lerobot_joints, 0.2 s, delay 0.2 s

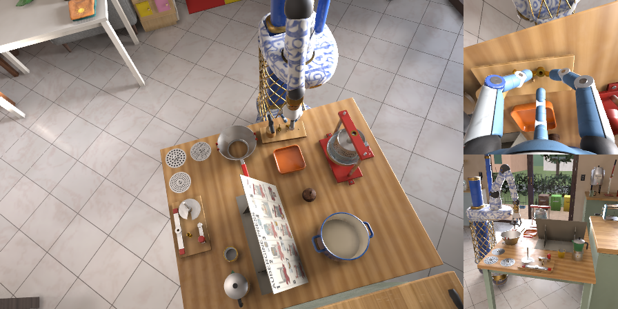R joints 31 34 9 135 -23 13 -47, 345 -124 59, -2 0 -100, 70 72 -1, 34, tips 0 -25 146, 22 12 147, -21 12 146. Torso joints 563. Base. Camera 1011 -451 1264, -43 1 -90, 24 97 -11
{"j1.pos": 31.2, "j2.pos": 34.3, "j3.pos": 8.6, "j4.pos": 135.2, "j5.pos": -23.5, "j6.pos": 12.9, "j7.pos": -46.8, "grip.pos": 24, "thumb_x.pos": 0.0, "thumb_y.pos": -24.7, "thumb_z.pos": 146.3, "index_x.pos": 21.6, "index_y.pos": 12.4, "index_z.pos": 146.6, "middle_x.pos": -21.4, "middle_y.pos": 12.4, "middle_z.pos": 146.4, "t1.pos": 562.6, "forward.pos": 0.0, "left.pos": 0.0, "turn_left.pos": 0.0}

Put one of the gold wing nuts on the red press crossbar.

{"j1.pos": 28.0, "j2.pos": 38.6, "j3.pos": 4.8, "j4.pos": 134.9, "j5.pos": -24.1, "j6.pos": 7.7, "j7.pos": -44.6, "grip.pos": 23, "thumb_x.pos": 0.0, "thumb_y.pos": -24.5, "thumb_z.pos": 146.5, "index_x.pos": 20.8, "index_y.pos": 11.9, "index_z.pos": 146.7, "middle_x.pos": -20.6, "middle_y.pos": 11.9, "middle_z.pos": 146.5, "t1.pos": 562.6, "forward.pos": 0.0, "left.pos": -0.1, "turn_left.pos": 0.0}
